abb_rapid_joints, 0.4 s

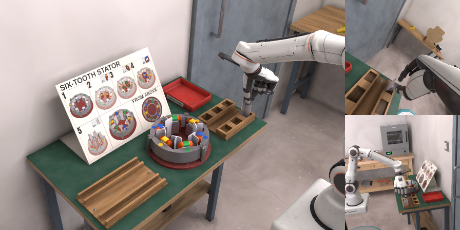R joints 5 10 110 -63 73 83, 559 -177 103, 0 0 -100, 4 -100 0, 0, tips 24 51 177, 29 86 178, 8 57 91, -14 53 84, -30 54 77. Torso joints 388. Base. Camera -103 924 961, 56 -56 -61, -68 -73 4
MoveAbsJ [5.4,9.5,110.1,-62.9,73.4,83.2], vmax, fine, tool0;
g_MoveTo 0.0;
Set_thumb [24.5,50.6,176.6];
Set_index [29.5,85.9,178.2];
Set_middle [7.5,57.3,91.1];
Set_ring [-13.9,53.4,84.2];
Set_little [-30.0,53.7,77.3];
Set_torso [388.0];
Set_base [0.0,0.0,0.0];

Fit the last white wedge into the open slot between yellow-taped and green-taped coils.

MoveAbsJ [5.4,10.1,110.5,-63.0,72.6,84.1], vmax, fine, tool0;
Set_thumb [24.4,50.8,176.6];
Set_middle [7.5,57.3,91.0];
Set_ring [-14.4,53.6,83.7];
Set_little [-29.7,54.0,78.5];
